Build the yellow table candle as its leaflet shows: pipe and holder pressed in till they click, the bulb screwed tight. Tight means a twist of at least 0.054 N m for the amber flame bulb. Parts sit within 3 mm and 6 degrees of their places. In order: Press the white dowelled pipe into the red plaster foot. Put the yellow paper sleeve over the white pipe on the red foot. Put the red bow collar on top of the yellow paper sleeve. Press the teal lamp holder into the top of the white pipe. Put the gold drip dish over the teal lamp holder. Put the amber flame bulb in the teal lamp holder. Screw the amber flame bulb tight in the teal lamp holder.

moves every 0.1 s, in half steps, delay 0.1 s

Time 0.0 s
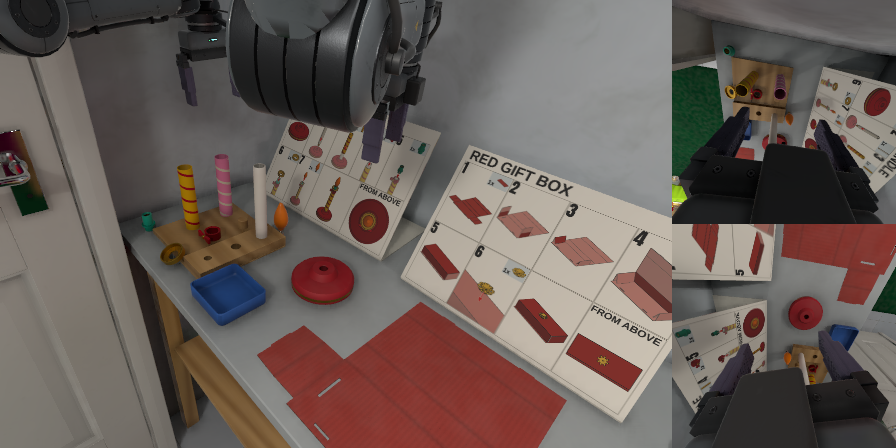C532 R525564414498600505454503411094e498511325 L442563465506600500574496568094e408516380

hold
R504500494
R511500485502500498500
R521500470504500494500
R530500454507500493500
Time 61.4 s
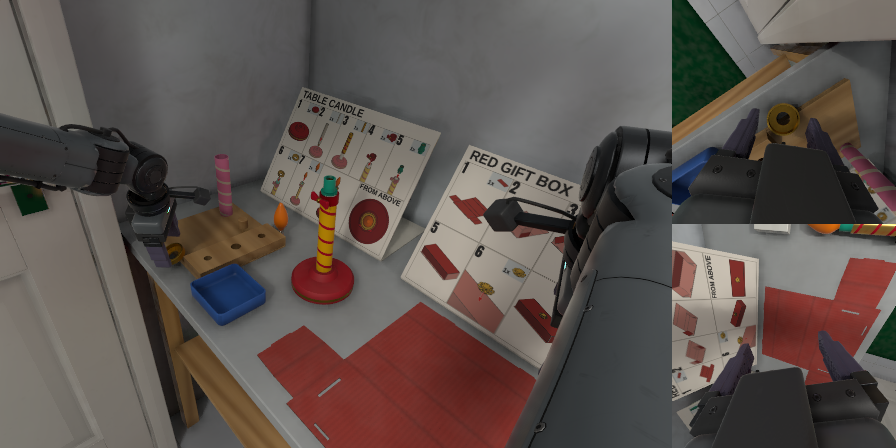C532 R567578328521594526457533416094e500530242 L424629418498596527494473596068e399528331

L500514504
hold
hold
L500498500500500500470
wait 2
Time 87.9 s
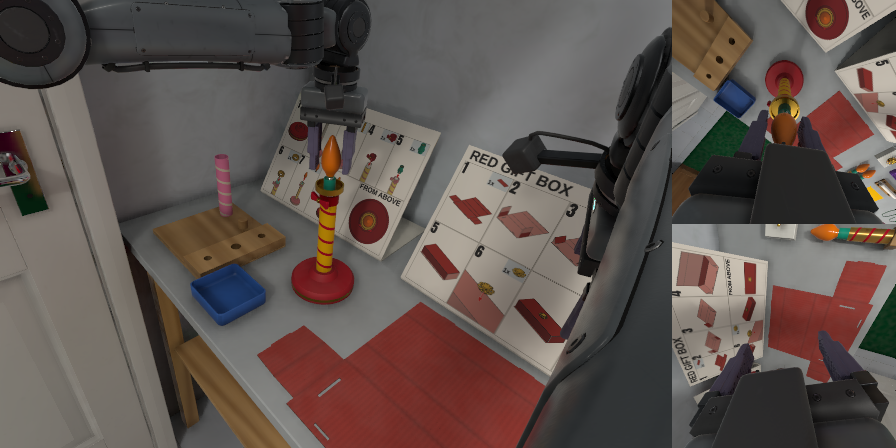C532 R566563328521594526457533416094e500516242 L503571407501600500600499498044e432515351

L500498500500400502500
L500500500500400500500
L500500500500400500500
L500500500500400500500
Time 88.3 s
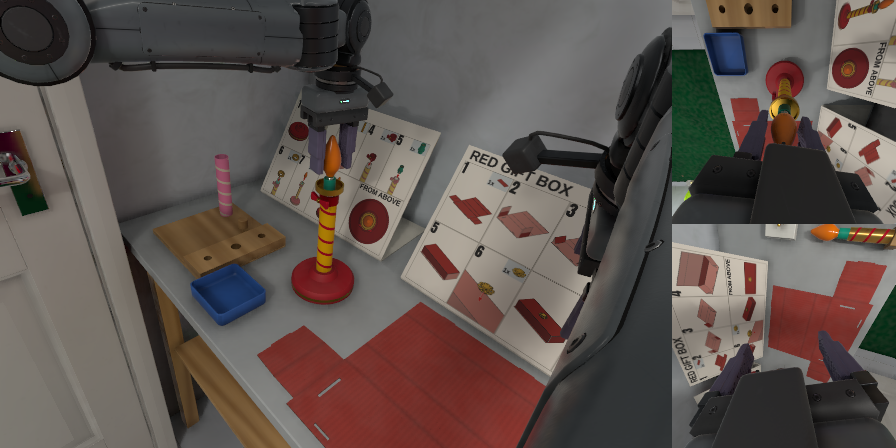C532 R566563328521594526457533416094e500516242 L503571407500600500579500561044e433514353

L500500500500400500500
L500500498500400502500
L502498500500402502500
L500500500500402500500
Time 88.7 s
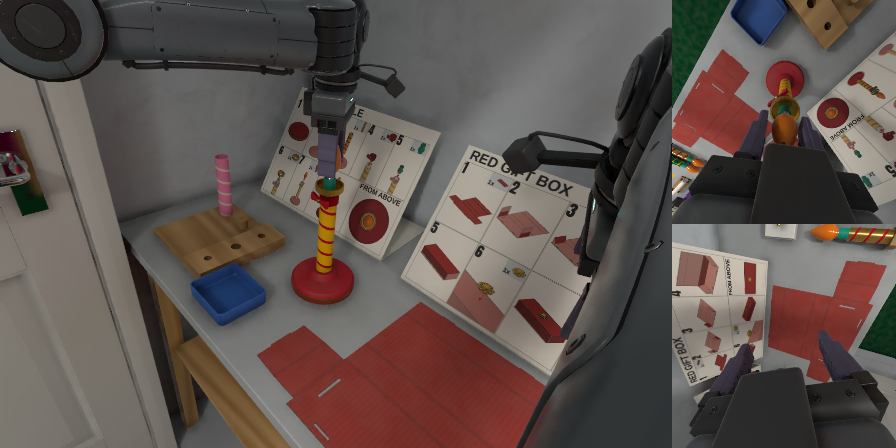C532 R567563328521594526457533416094e500516242 L503571406500600500504500600044e437513356

L500500500500400500500
L500500498500402500500e515494511
L502500500500416500500e504498504
L498502500500436502500
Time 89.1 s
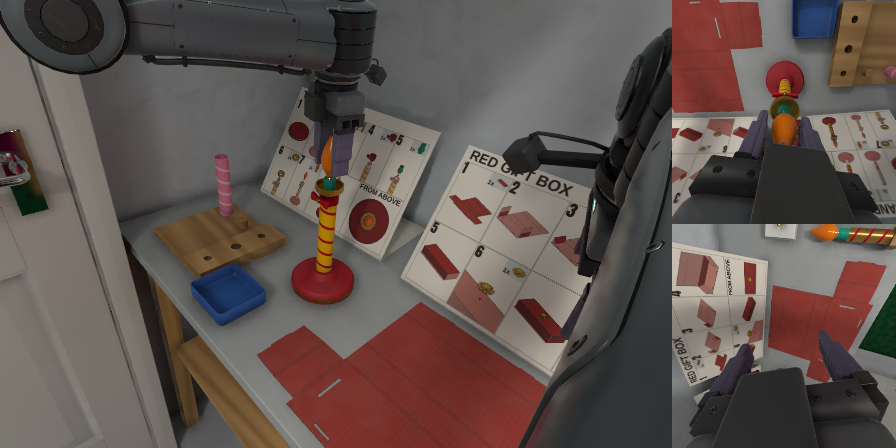C532 R567563328521594526457533416094e500516242 L503571407501600500441500581044e440512357

L498500500500464502500
L502498500500488500500
L500500500
hold
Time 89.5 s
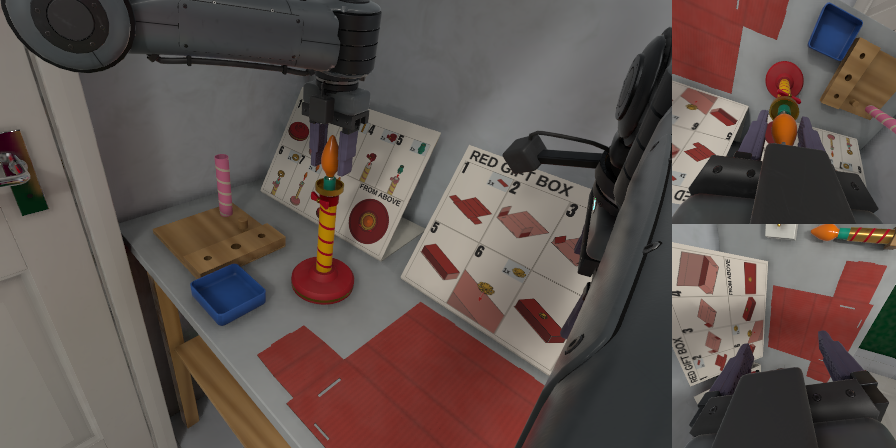C532 R567563328521594526457533416094e500516242 L503571406500600500419500558044e440512358

L500500500500500500483
hold
L500500500
hold
hold
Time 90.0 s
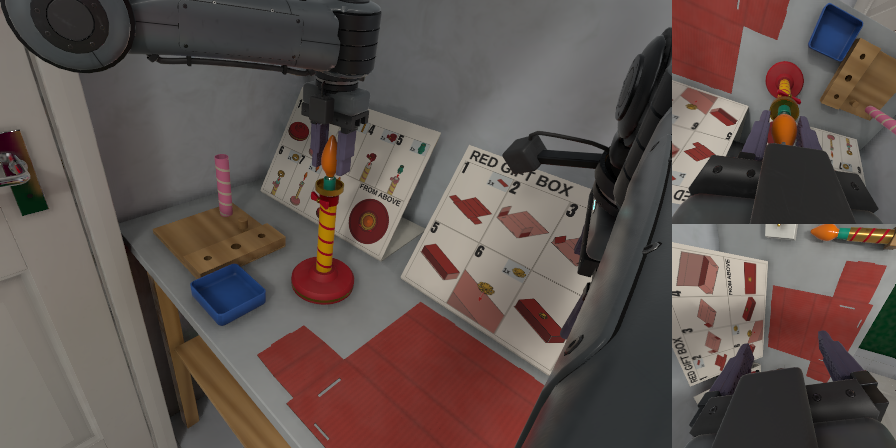C532 R566563328521594526457533416094e500516242 L503571406500600500419500558032e440512358

hold
L500500500500506500494
L500500500500528500500
L500500500500552500500
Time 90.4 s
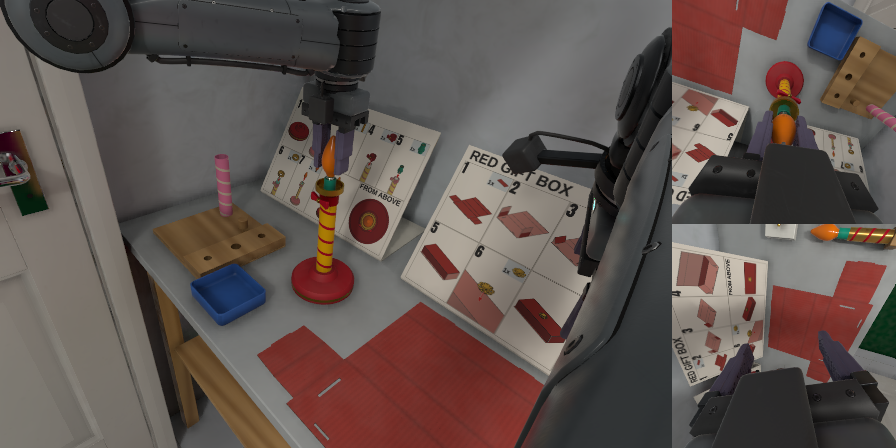C532 R567563328521594526457533416094e500516242 L503571406500600500425500566032e440512358

L500500500500576500500
L500500500500594500500
L500500500500600498500
L500500500500600498500
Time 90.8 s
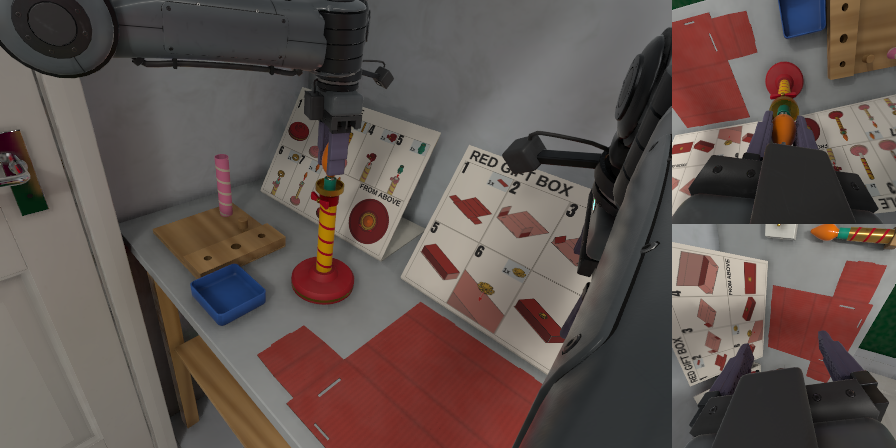C532 R566563328521594526457533416094e500516242 L503571407500600500482500598032e436514356

L502500500500600500500
L502500500500600500500
L500500498500600498500
L500500498500600498500
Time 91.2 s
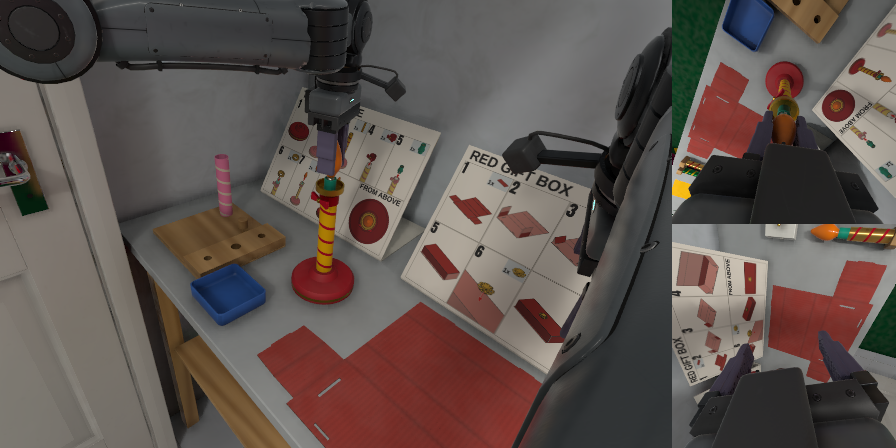C532 R566563328521594526457533416094e500516242 L503571407500600500556500583032e433515354

L500500500500600500500
L502502500500600500500
L500502498498600500500
L500500498498600500500
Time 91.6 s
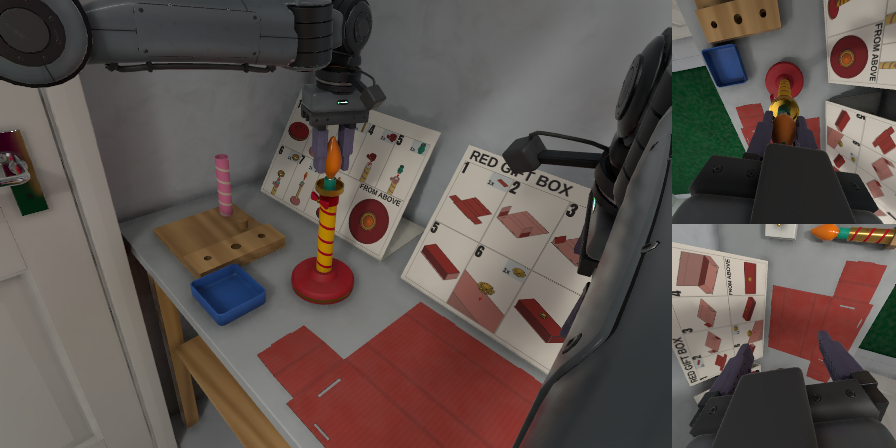C532 R566563328521594526457533416094e500516242 L503571407500600501596500529032e432515352

L500500498500600500500
L500500498500600500500
L500500500498600500500
L500502500498600500500
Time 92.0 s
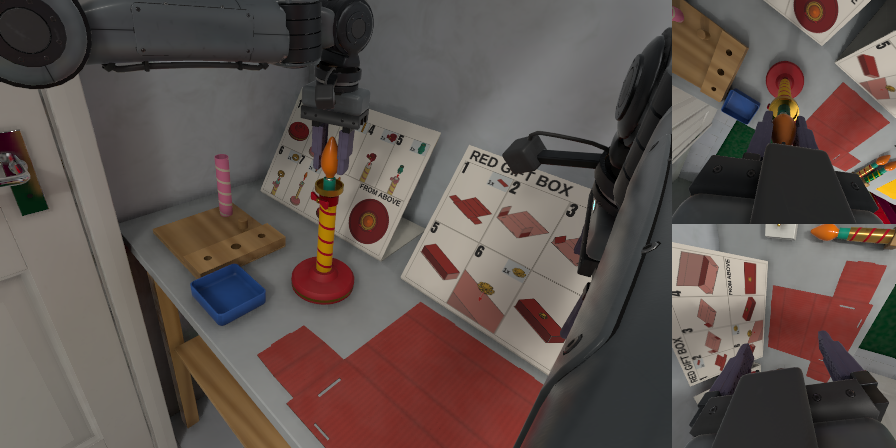C532 R567563328521594526457533416094e500516242 L503571407500600500584500446032e432515351

L500502500500600500500
L498500498500600500500
L500500498498600500500
L500502500498600500500e519494510
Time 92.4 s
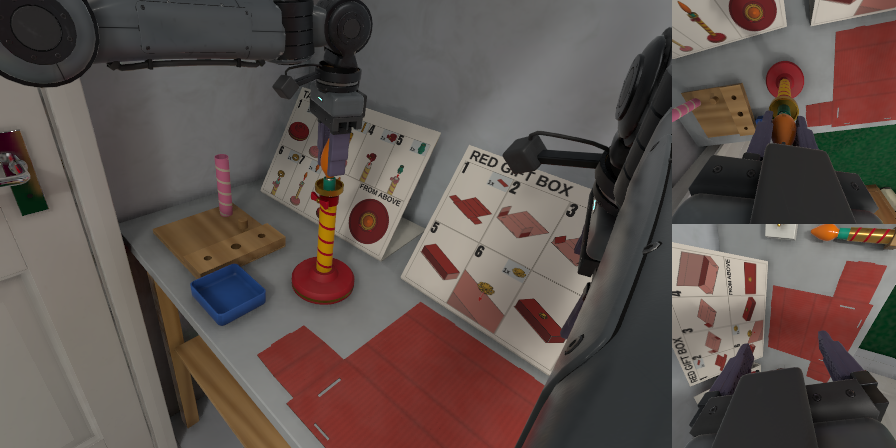C532 R567563328521594526457533416094e500516242 L503571407500600501522500402032e433515351

L500502500498600500500
L498500498498600500500
L498500498500600502500
L500502500500600502500
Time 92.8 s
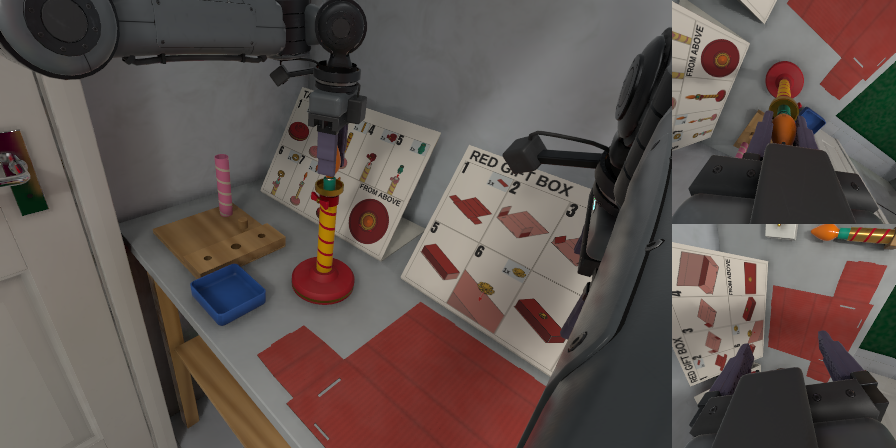C532 R567563328521594526457533416094e500516242 L503572406500600501447501415032e437514354

L500502500498600502500
L498502498498596502500
L498502500500584500500
L498500500500566500514e506498502
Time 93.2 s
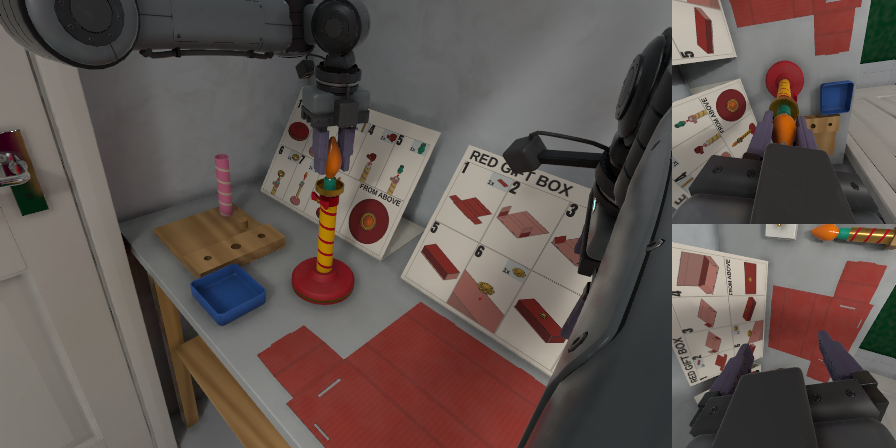C532 R567563328521594526457533416094e500516242 L503572407501600500404501471032e440512358

L498500500500536502512
hold
hold
hold
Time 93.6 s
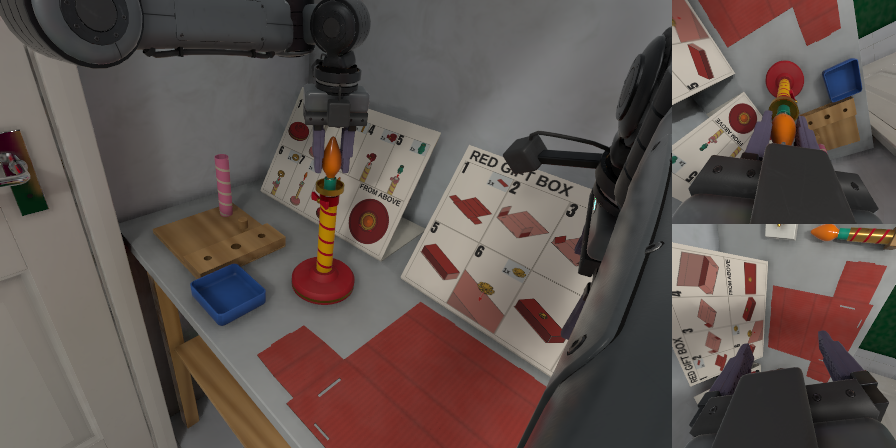C532 R566563328521594526457533416094e500516242 L503572407500600500401500487044e440512358

L502500498
L502500500500496500500
L500500500500472500500
L498500500500444500500
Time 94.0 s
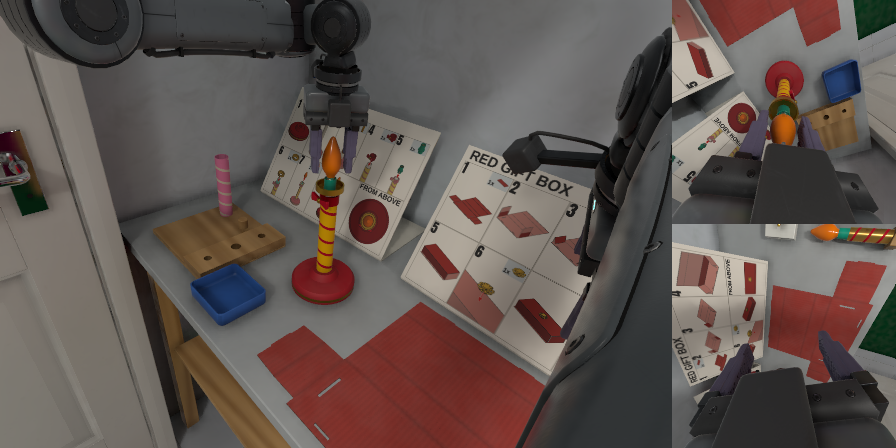C532 R567563328521594526457533416094e500516242 L503572407500600500402500478044e440512358

L500500498500420500500
L500500500500402500500
L500500500500394500500
L500500500500394500500
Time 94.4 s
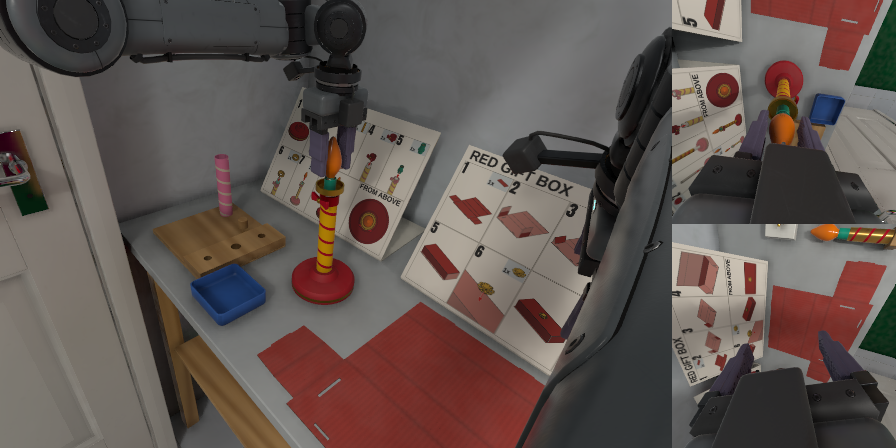C532 R566563328521594526457533416094e500516242 L503572406500600500440499420044e437514354

L500500502500394500500
L500500500500396500500
L500500500502396500500
L500500500502394500500
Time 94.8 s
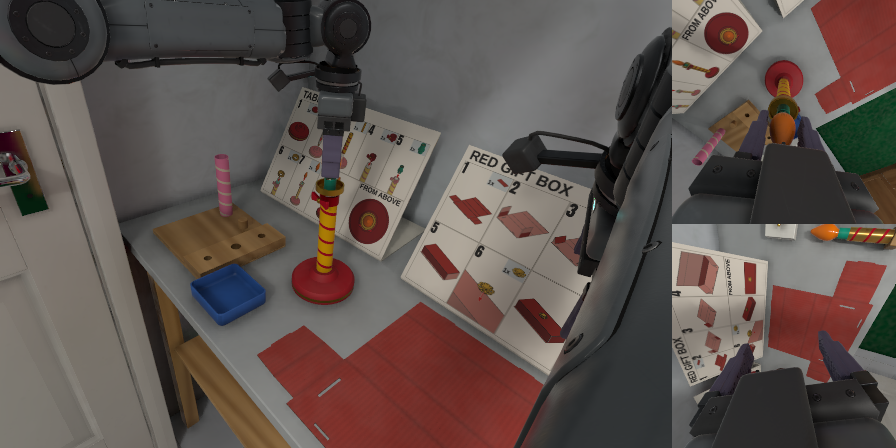C532 R567563328521594526457533416094e500516242 L503572406500600499507499400044e435514352

L500500500500394500500
L500500500500396498500
L500500500500396500500
L500500500500394500500
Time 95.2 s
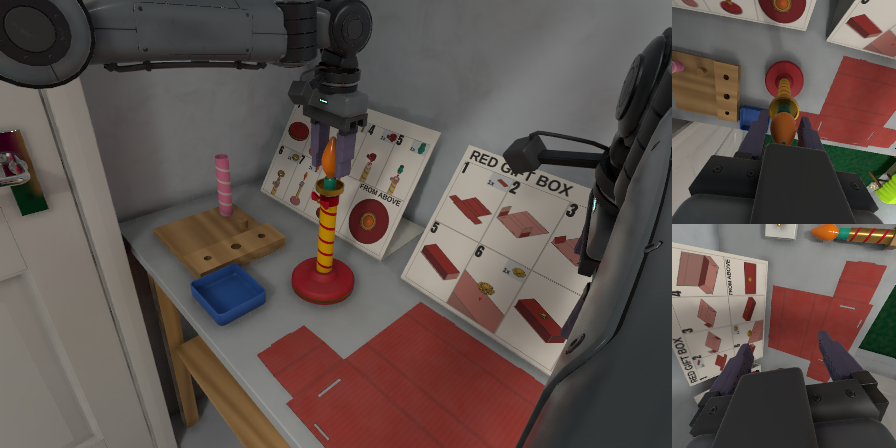C532 R566563328521594526457533416094e500516242 L503572406500600500584500445044e432515351

L502500500502394500500
L500500500500394500500
L500500502500396500500
L500500500500396500500
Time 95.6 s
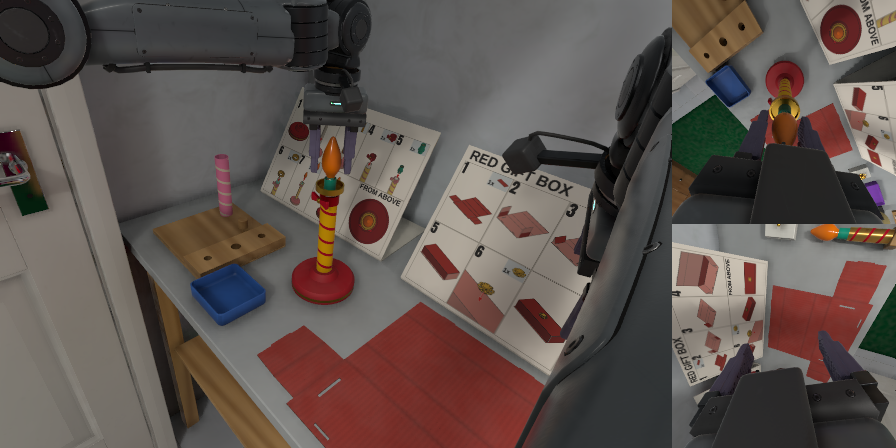C532 R566563328521594526457533416094e500516242 L503572407500600500599500514044e432515351

L500500500500394500500
L500500500500394500500
L500500500500396500500
L500500500500396500500
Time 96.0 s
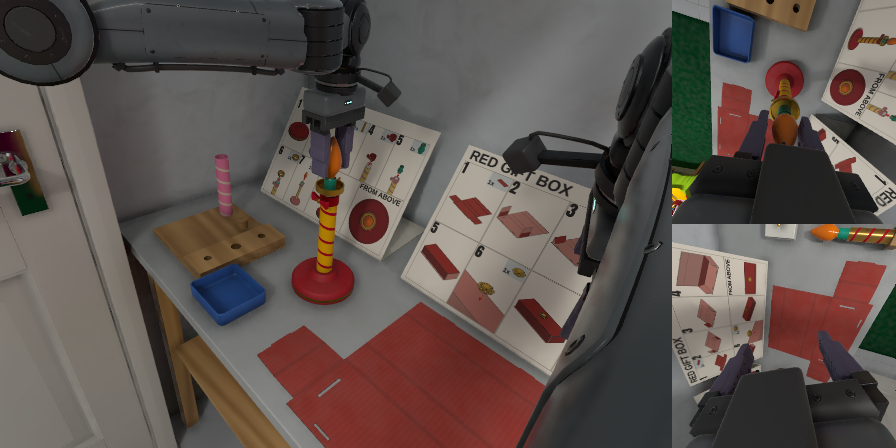C532 R567563328521594526457533416094e500516242 L503572407500600500550500587044e434514353

L500500500500394500500
L502498500500394500500
L500500500500394502500
L500500500500398502500
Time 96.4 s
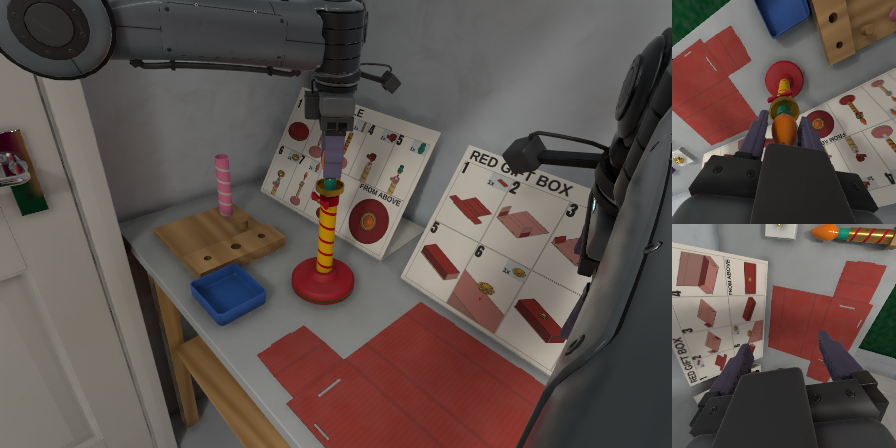C532 R567563328521594526457533416094e500516242 L503572407500600500470500595044e438513356

L500500500500412500500
L500500498500432500500e506498500
L500500500500462500500
hold
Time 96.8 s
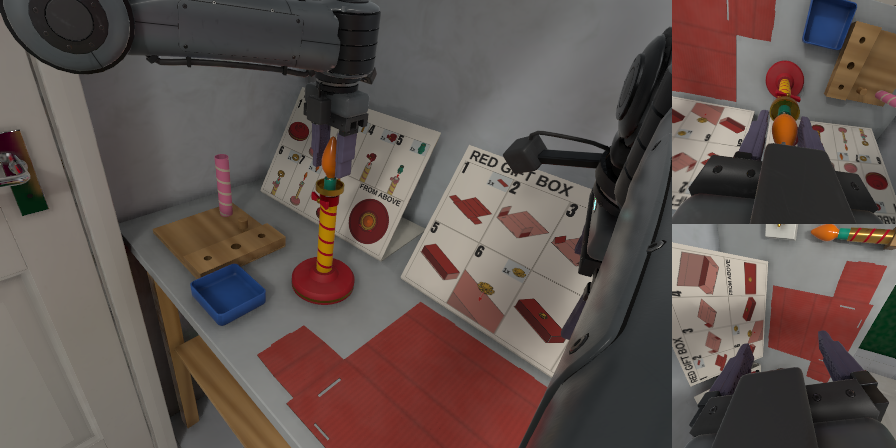C532 R567563328521594526457533416094e500516242 L503572406500600500428500569044e441512357

hold
hold
L500502500500500502484
hold
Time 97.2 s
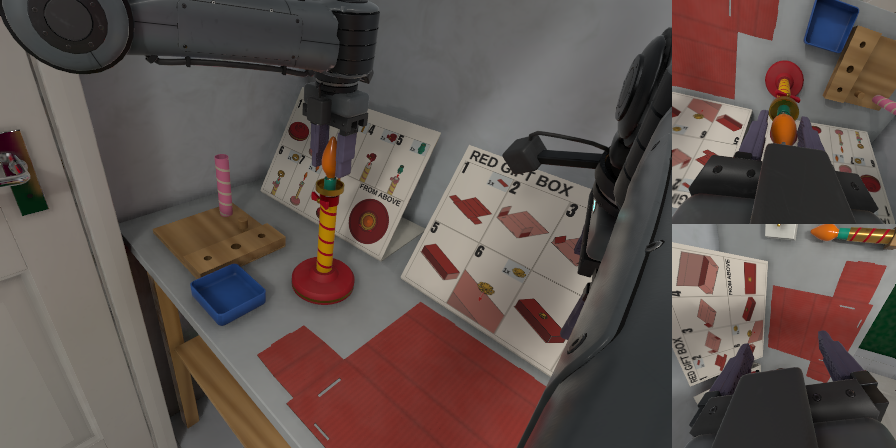C532 R566563328521594526457533416094e500516242 L503572407500600500427500568044e441512357

L500500500
hold
hold
hold
L500500500500504500494
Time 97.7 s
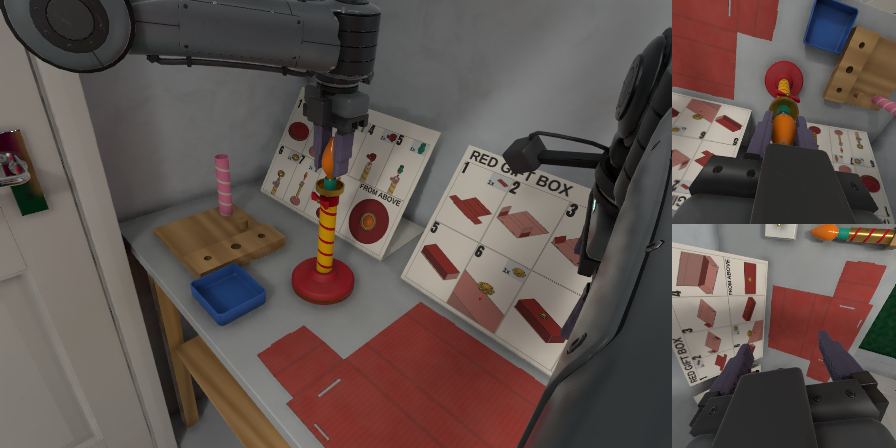C532 R567563328521594526457533416094e500516242 L503572407500600500426499568031e441512357

L500500500500528500500
L500500500500556500500
L500500500500580500500
L500500500500598500500
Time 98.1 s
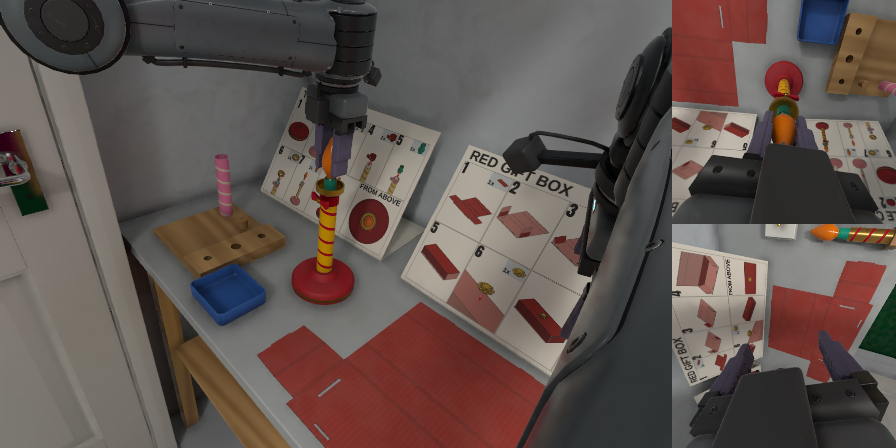C532 R567563328521594526457533416094e500516242 L503572407499600500450499586031e438513356

L500500500500604500500
L500500500500604500500
L500500498498604500500
L500500498498604500500
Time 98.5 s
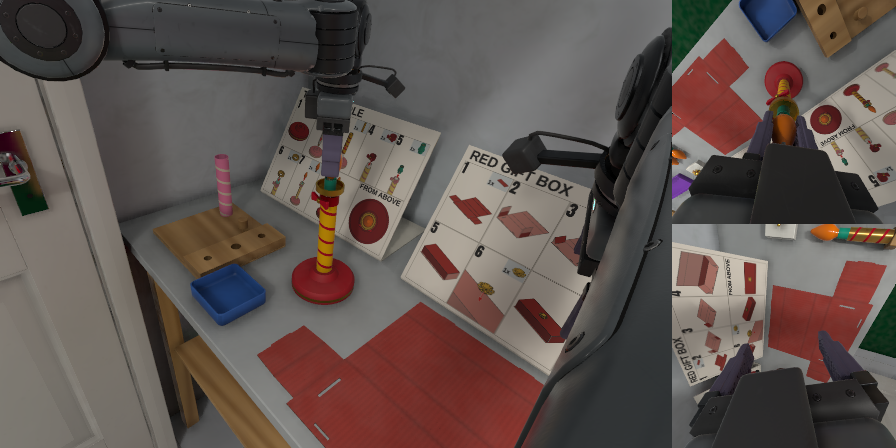C532 R567563328521594526457533416094e500516242 L503572407500600501527499596031e434514354

L500500498498604500500
L498500498500604500500
L498500498500604500500
L500500500498604500500
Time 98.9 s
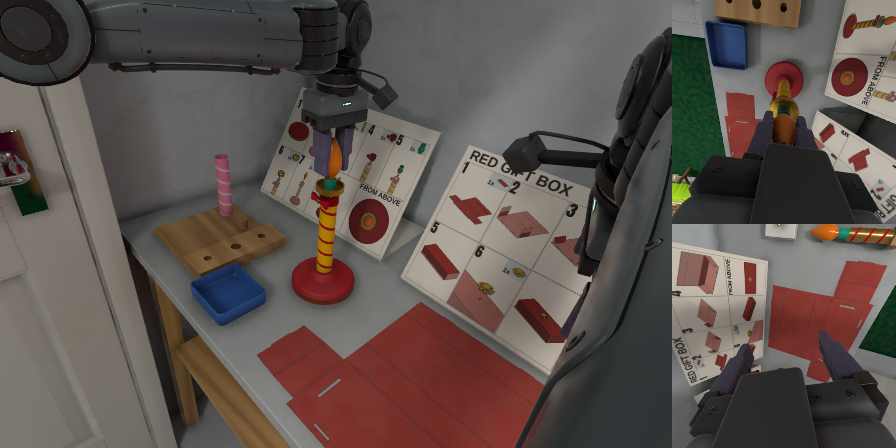C532 R567563328521594526457533416094e500516242 L503572407500600501583499556031e432515352

L500500500498604502500
L500500500500604500500
L498500500500604500500
L498500500500604502500
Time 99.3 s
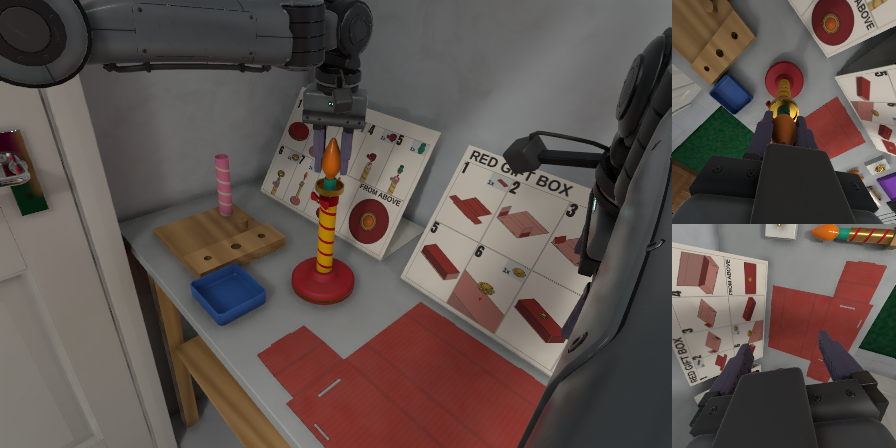C532 R567563328521594526457533416094e500516242 L503572407501600500595499469031e432515351

L498500500500604502500
L498500500500606500500
L498500500500606500500
L500500500500604500500
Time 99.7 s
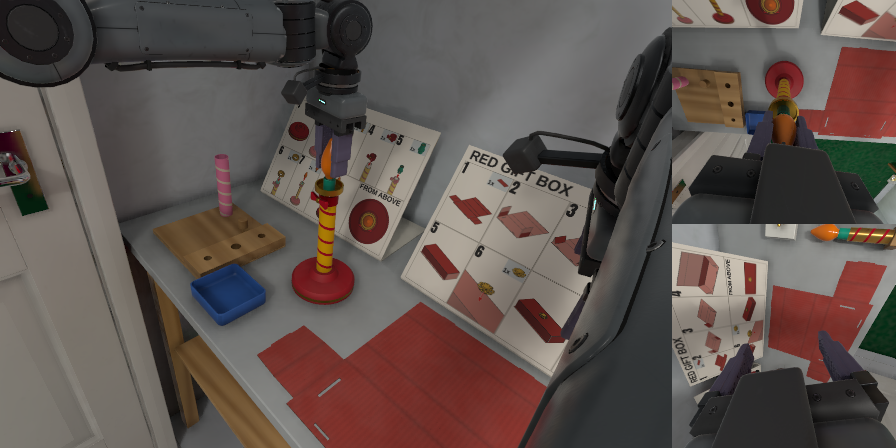C532 R567563328521594526457533416094e500516242 L503572406501600500543500410031e433515351

L500500500500604502500
L500500500500604502500
L498500502500604500500e519494518
L498500500500604500500
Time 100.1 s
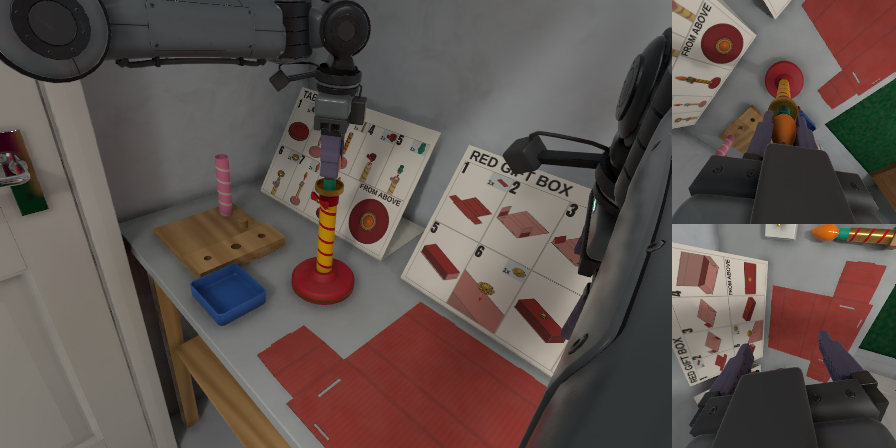C532 R567563328521594526457533416094e500516242 L503572406500600500474500403031e435514353

L500500502500604500500
L502500502500602500500
L502500500500588500500
L502500500500570500500e505496508
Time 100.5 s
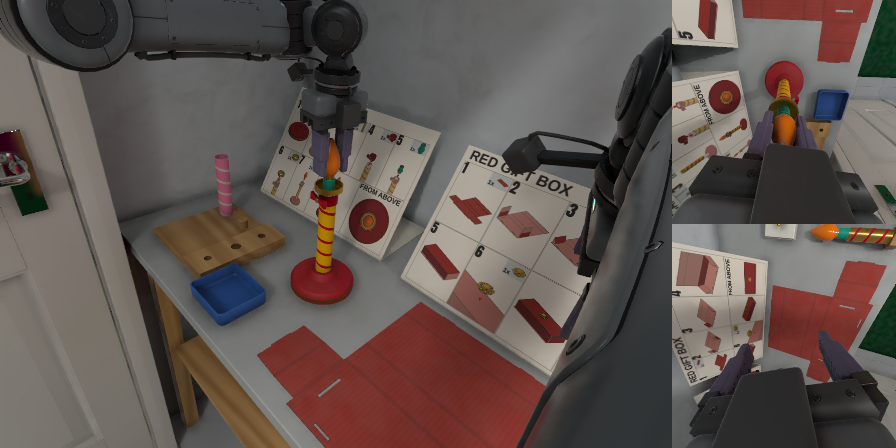C532 R566563328521594526457533416094e500516242 L503572407500600500413499451031e439512357

L502500500500540498500
L502500498500512498500
hold
hold
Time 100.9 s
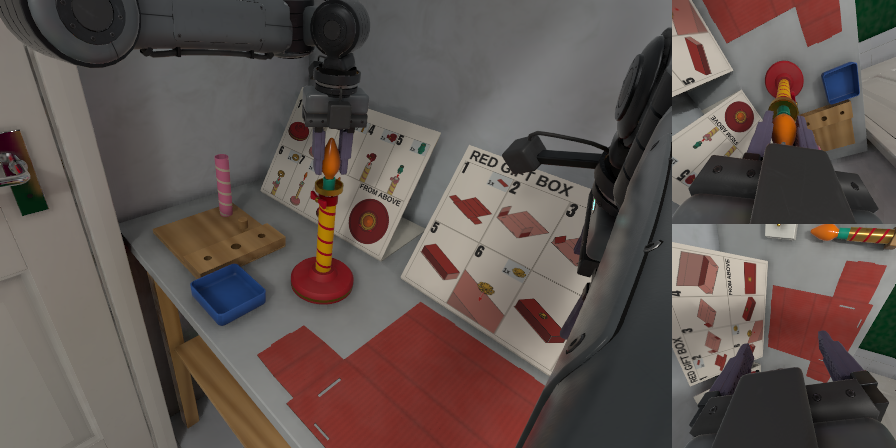C532 R566563328521594526457533416094e500516242 L503572407499600500402500482031e439512359

L502500500500500500527
hold
hold
hold
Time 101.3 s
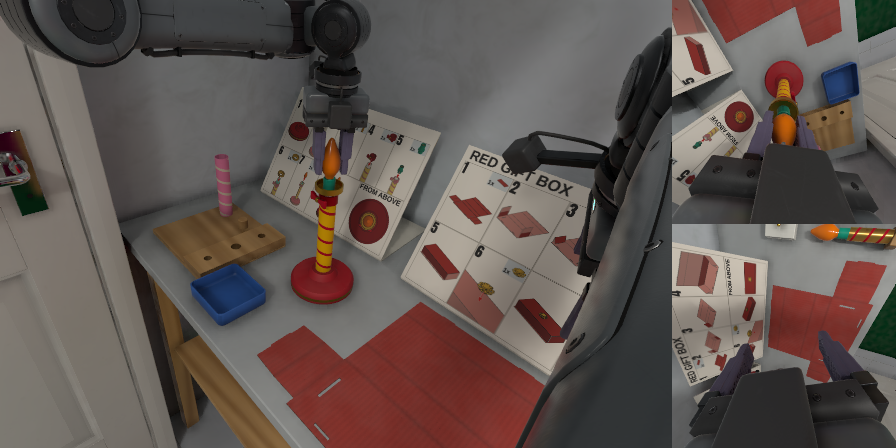C532 R566563328521594526457533416094e500516242 L503572407499600500402499482031e439512359

hold
hold
hold
hold
L500498500500500498500
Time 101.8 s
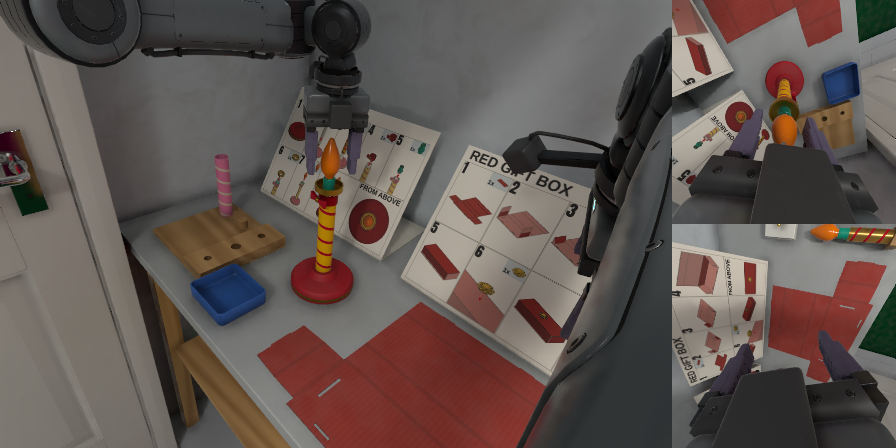C532 R567563328521594526457533416094e500516242 L503572407500600500402500482058e439512359

L500486500502500496500
L502472500507500493500
L504454502511500485500e489510461
L502438500514500481500e482512448
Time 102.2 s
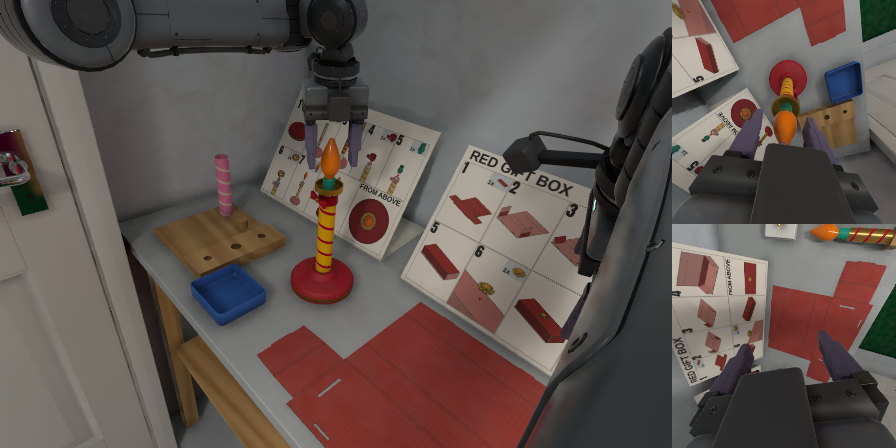C532 R567563328521594526457533416094e500516242 L504568407505600504402505482058e439513356

L502432480516500481500e475510436
L501432458516500481500
L499450444511500485500
L497470442507500491500
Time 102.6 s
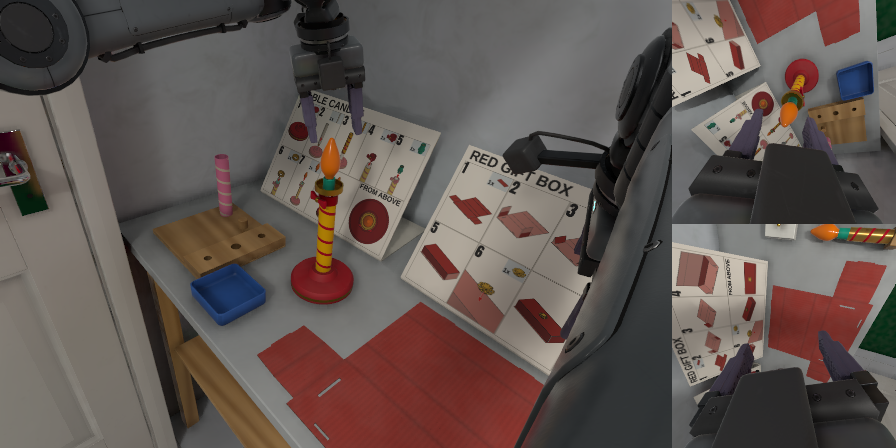C532 R566563327521594526457533416094e500516242 L504552399520597516404522484058e432515340

L496482453504500494500
L497488470502500496500
L499494486
hold
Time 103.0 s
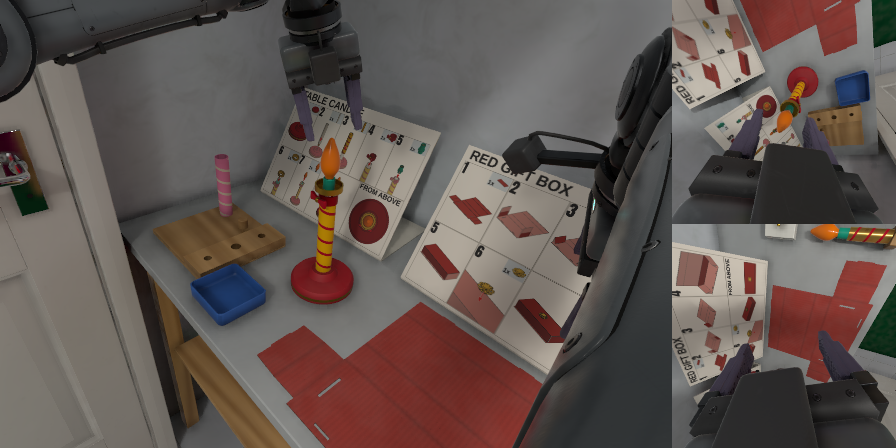C532 R566563328521594526457533416094e500516242 L503549392523596518405526484058e428516336

L502502500500500500500
hold
L500500500
hold
